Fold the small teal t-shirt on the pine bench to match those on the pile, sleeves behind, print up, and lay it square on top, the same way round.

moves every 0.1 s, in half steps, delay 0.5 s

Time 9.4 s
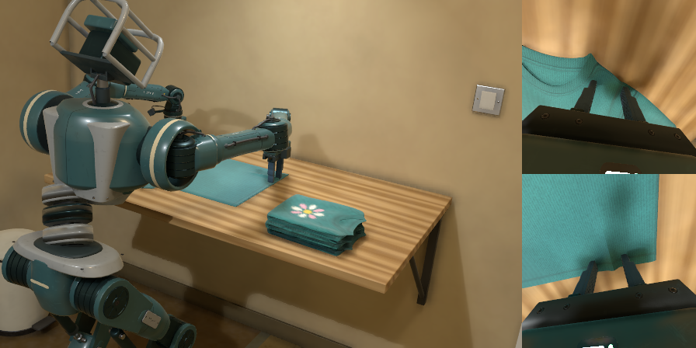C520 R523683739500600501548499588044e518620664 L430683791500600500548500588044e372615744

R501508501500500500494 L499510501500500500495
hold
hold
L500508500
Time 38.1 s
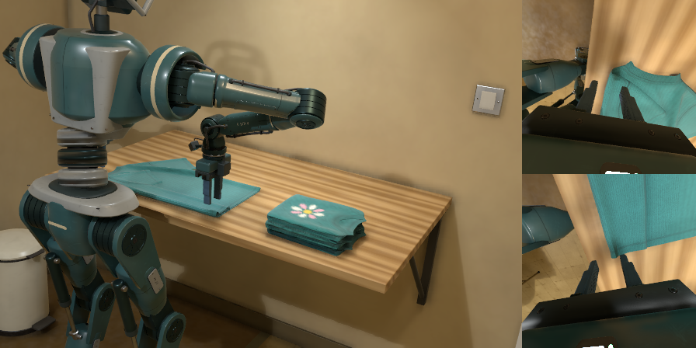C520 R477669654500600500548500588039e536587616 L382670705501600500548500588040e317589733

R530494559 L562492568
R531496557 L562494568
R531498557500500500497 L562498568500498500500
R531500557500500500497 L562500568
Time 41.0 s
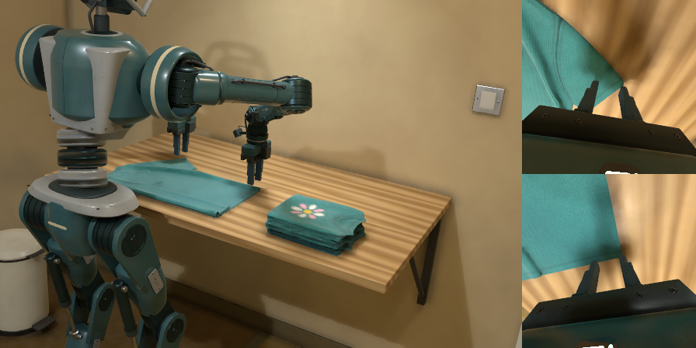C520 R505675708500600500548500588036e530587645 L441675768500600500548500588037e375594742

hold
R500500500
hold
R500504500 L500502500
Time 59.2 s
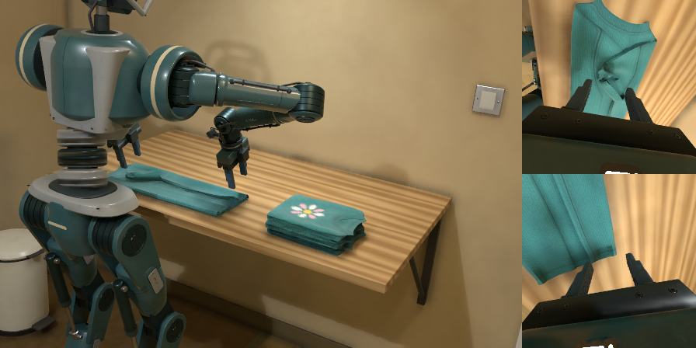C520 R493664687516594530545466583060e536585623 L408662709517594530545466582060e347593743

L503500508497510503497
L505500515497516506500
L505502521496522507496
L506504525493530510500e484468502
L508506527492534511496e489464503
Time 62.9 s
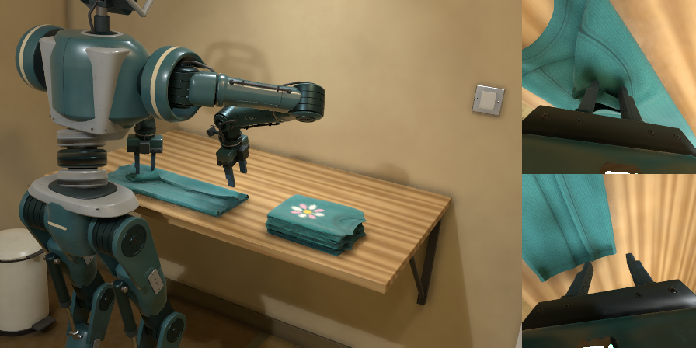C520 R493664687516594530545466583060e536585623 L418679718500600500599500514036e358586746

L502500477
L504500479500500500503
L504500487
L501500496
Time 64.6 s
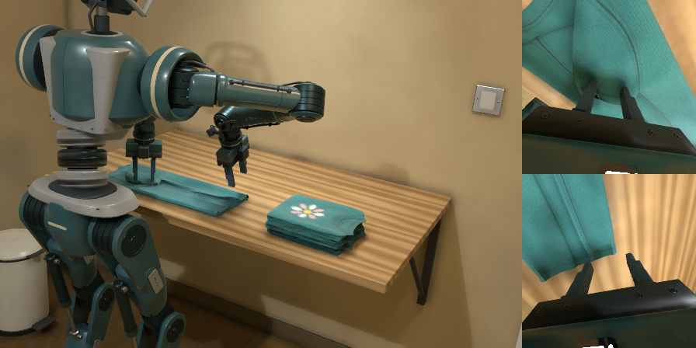C520 R493664687516594530545466583060e536585623 L419679707500600500599500513041e363589745

L493500485
L493500485
L493500485
L494498486
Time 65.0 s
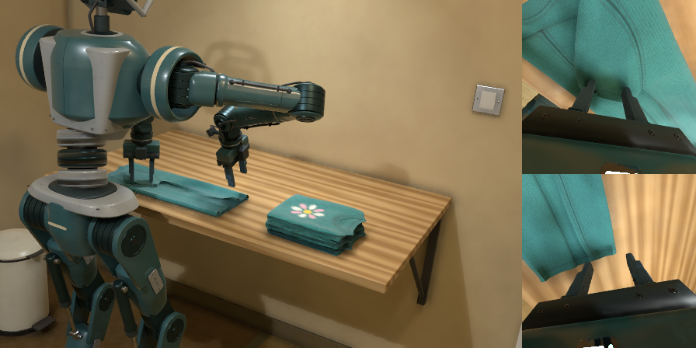C520 R493664687516594530545466583060e536585623 L417679704500600500599500513048e364589745

L493498485
L493500485
L495500487e506498500
L496498490
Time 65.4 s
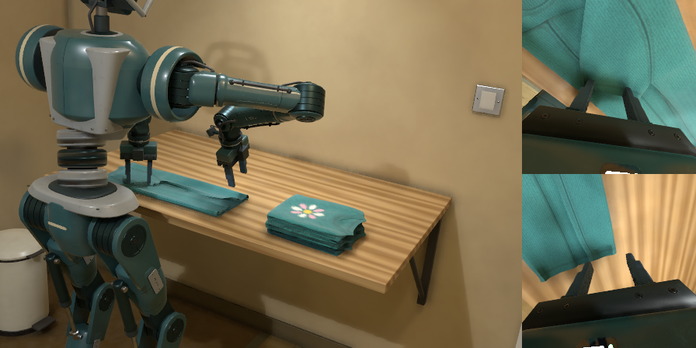C520 R493664687516594530545466583060e536585623 L416679701500600500599500513052e364590745

L497492494
L497486494
L500476497
L500468497
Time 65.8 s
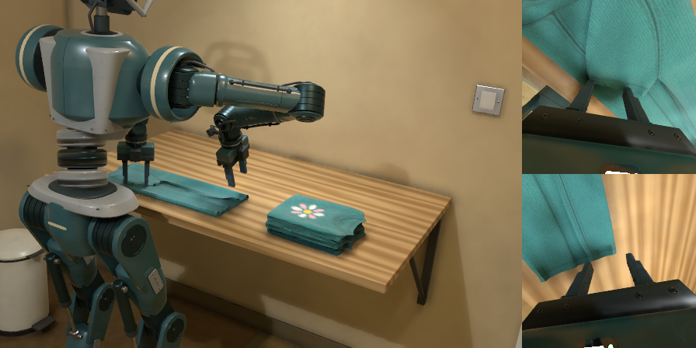C520 R493664687516594530545466583060e536585623 L414678698500600500599500514052e365591745

L500466497
L497468497
L499480499
hold
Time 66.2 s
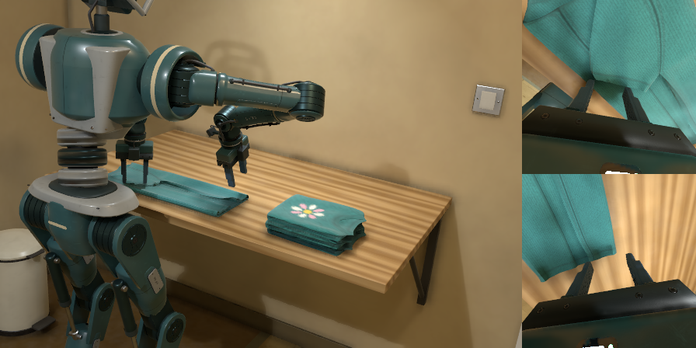C520 R493664687516594530545466583060e536585623 L414676697500600500599500513052e365590745

hold
L500500500 B499499500
B496495500
B492488500
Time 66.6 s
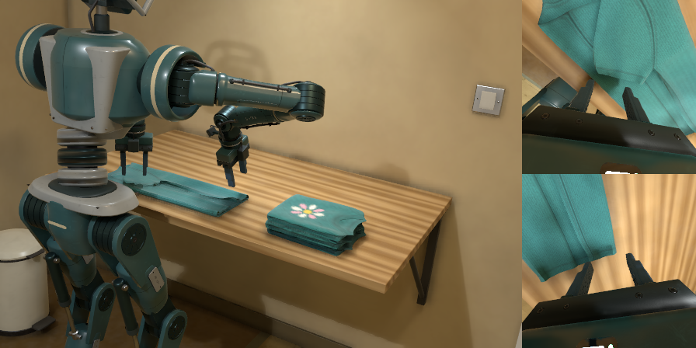C520 R493664687516594530545466583060e536585623 L413669696500600500599500513052e364586745

B487479501
B482472501
B480470501
B481471500
B484475500
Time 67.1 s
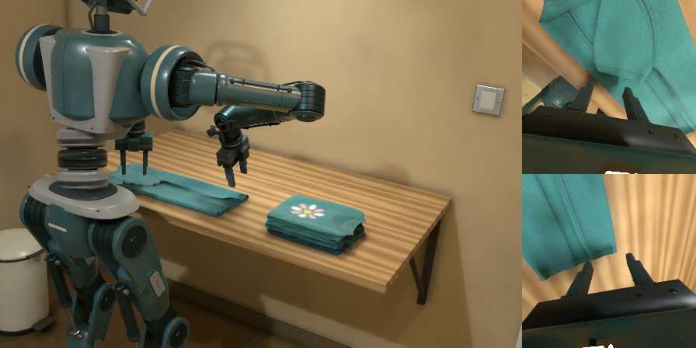C520 R494664684516594530545466583060e537585620 L414669694500600500599500513052e365586743

B488482500
B494491500
hold
hold
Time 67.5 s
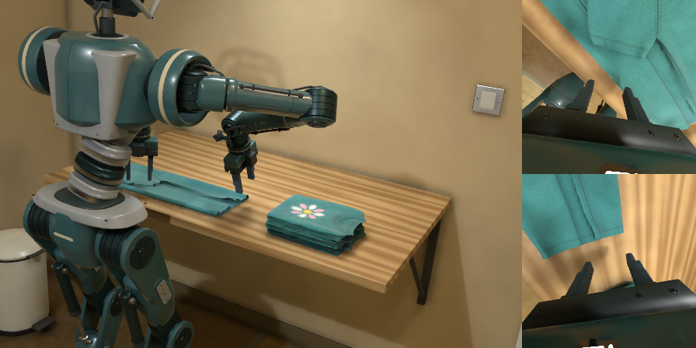C520 R501664672516594530545466583060e544585608 L421669681500600500599500514052e371586730

hold
hold
hold
hold
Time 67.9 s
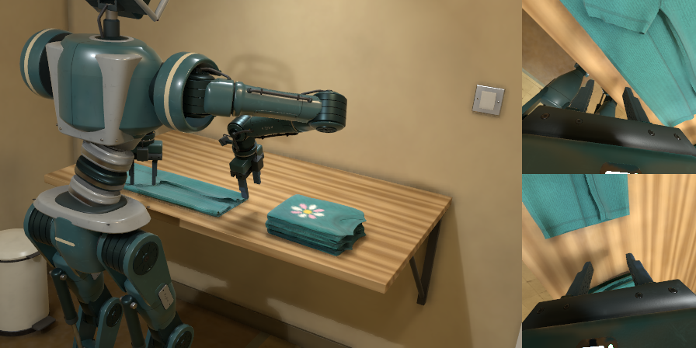C520 R504664666516594530545466583060e547585603 L424669676500600500599500514052e374586725

R499502504499506501500 L504500498500502500500
R499502507500514503497 L510498498500504500500
R496504513500522506500 L517498497500506500500
R493504516499528507496 L521498495500508500497
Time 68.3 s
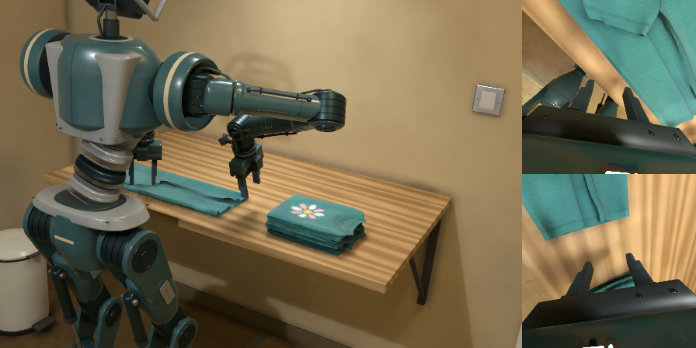C520 R503664667516594530545466583060e547585603 L424669676500600500599500514052e374586725

R493506519497534509500 L525496494500510500500
R495506520497536509500 L530496492500512500500
R493506519497536509500 L535496492500514500500
R493506519497536509496 L538496489500516500500
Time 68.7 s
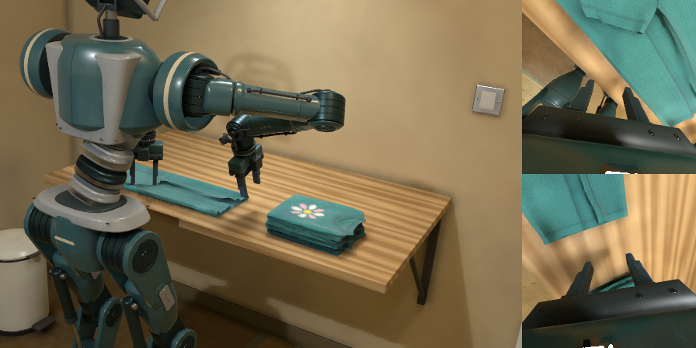C520 R503664668517594529550467580056e546585604 L425669676500600500599500512052e375586725

R495506520497536509500 L541498489500516500500
R493508521499536510500 L541498489500516500496
R492506520499536510500e491504527 L541498489500516500500
R493506519499536507496e491504527 L541498489500516500500
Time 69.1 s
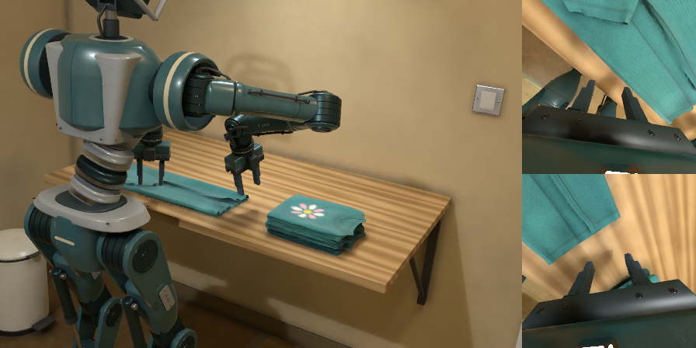C520 R502666672517596523570472565055e545587610 L431668674500600500600500504049e381585725

R493504521499536507500 L541500489499518499500
R493506521497536509500 L541500489499518499497
R493506519497536509500 L541500489500516500500
R493508519497536509496 L539500488500516500500
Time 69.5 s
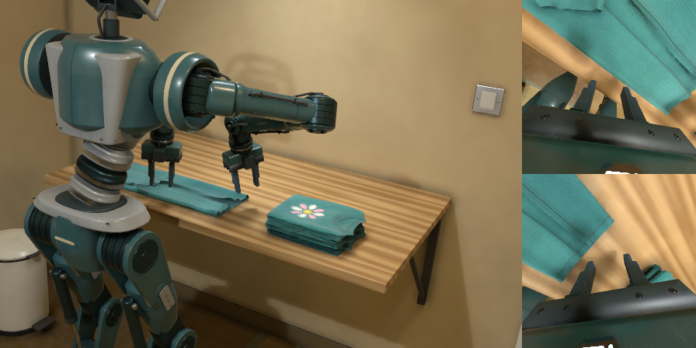C520 R500667676516598515589479542051e543590617 L440668672499600500600501490045e391585722

R495508520499536510500 L539500488500514500500
R493506521499536510500 L539500488500512500500
R493506519497536509500 L539502488500510500500
R493506519499536507496 L541502489500510500497
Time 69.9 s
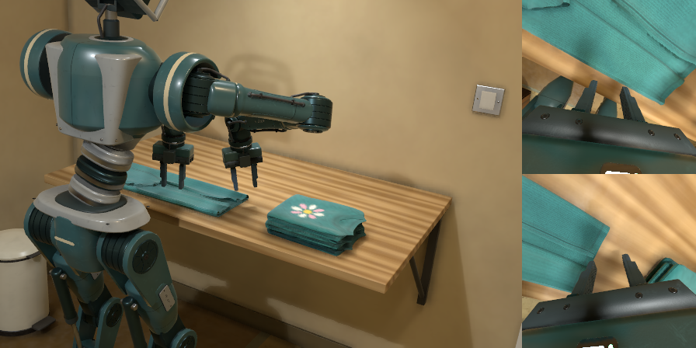C520 R499668680514599510597485520047e541592621 L448668670500600500598500479042e397586720

R492506520499536507500 L541504489500510500500
R493506521497536509500 L539504488500510500500
R493506519497534509500 L538506489499508499500
R495506517499532507497 L538506489499508499500
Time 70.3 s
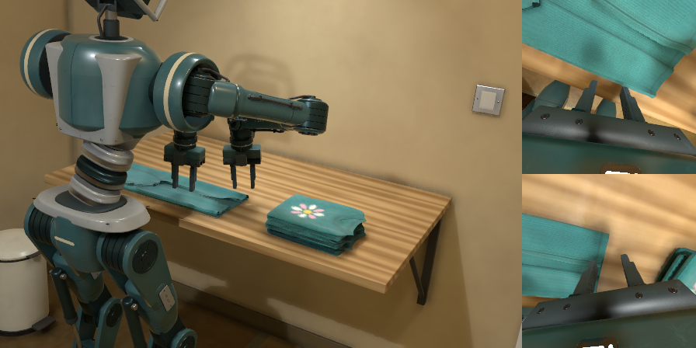C520 R498670685509599505599491494043e539594625 L456668667499600500595501470042e405586717

R496504513500526506500 L539508488501510499500
R497502509500518506500 L539508488501510499497
R499502504 L535508489500508500500
L531506491500508500500
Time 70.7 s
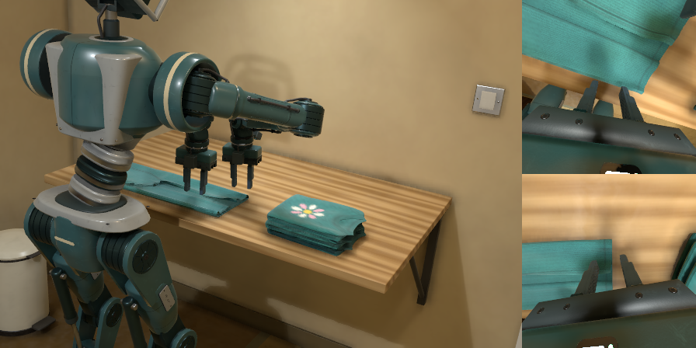C520 R496671689504600501595496468039e537597628 L465669665499600500593501463039e411588713

R500500500500500500500 L527506492500506500500
L523506494500504500500
L517504494500504500500
R501500501 L511502494
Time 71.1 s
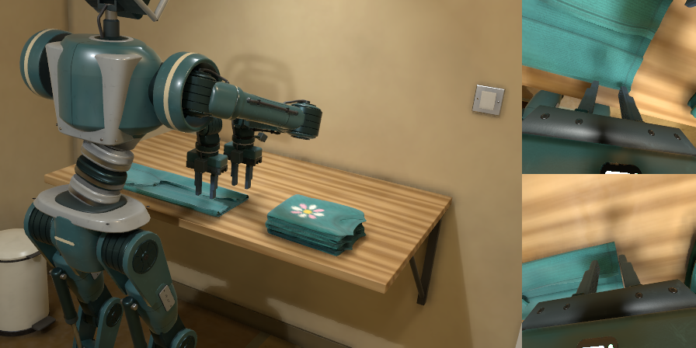C520 R495672691500600500588500452036e535599630 L474670662500600500590500457036e419590707

hold
hold
L501500501
hold
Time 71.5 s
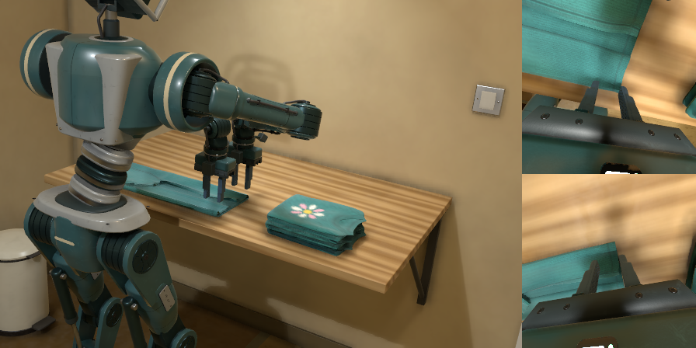C520 R495672691500600500588500452036e535599630 L479672661499600500588500453036e422591703

L500502500
R496508502 L499510501
R494516503 L499518501499502499500
R494524503 L500522503
R494526503 L499526504
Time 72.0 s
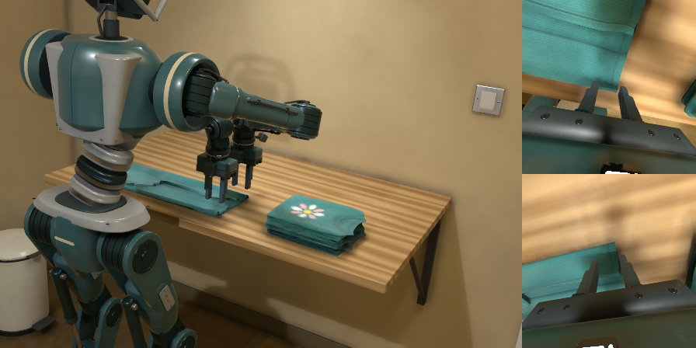C520 R495672691500600500588500452036e535599630 L479672660500600500588500453036e423591703

R493526502 L497526503
R494520503 L499522501
R497510503501500499500
R499504501 L500504500
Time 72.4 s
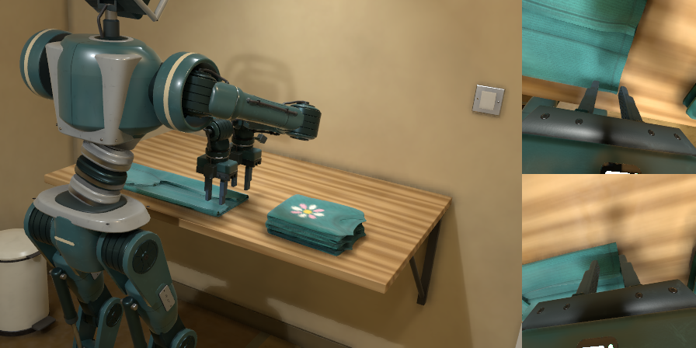C520 R495674692500600500588500452036e534601630 L479674661500600499588500452036e422593703

hold
hold
hold
R500502500 L499502501
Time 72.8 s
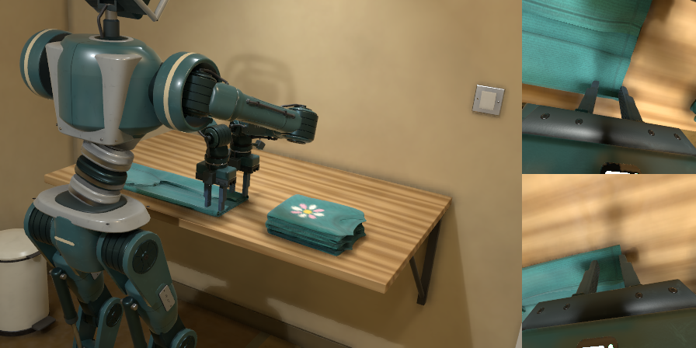C520 R494679692500600500588500452036e533603631 L479679661500600499588499452036e422596702

R500506500 L499504501
R500508500 L500506500
R500506500 L500506500
R500506500 L500506500
R500508500 L500506500
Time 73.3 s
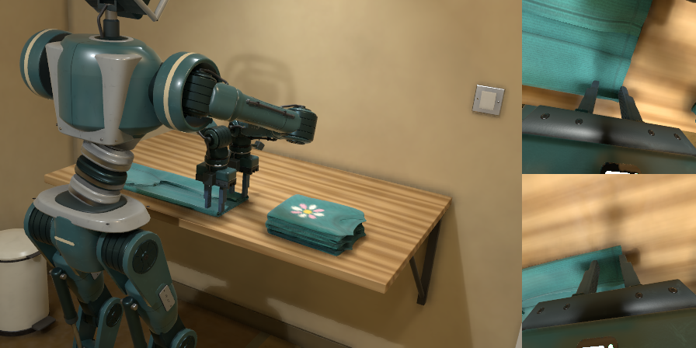C520 R493679692500600500588500452036e533603631 L479679661500600499588499452036e422596702

R500508500 L500506500
R500506500 L500506500
R500506500 L500506500
R500506500 L500506500
